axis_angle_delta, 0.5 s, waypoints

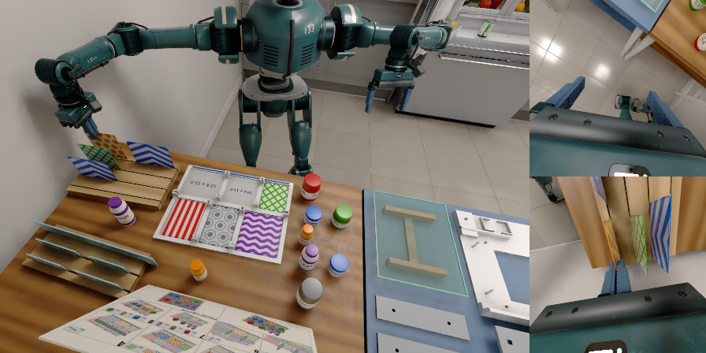R 344 -646 131, 0 0 -100, 95 -30 0, 1. L 356 292 185, 30 0 -95, 1 -100 0, 110. Base. Camera 1016 -211 710, -61 10 -78, 12 99 3

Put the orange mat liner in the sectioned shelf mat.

right position: 0.5 1.1 8.4; rotation: -0.31 -0.95 -0.05 4.5; gripper: 0.0
left position: 0.0 0.0 0.0
base: 0.0 0.0 0.0
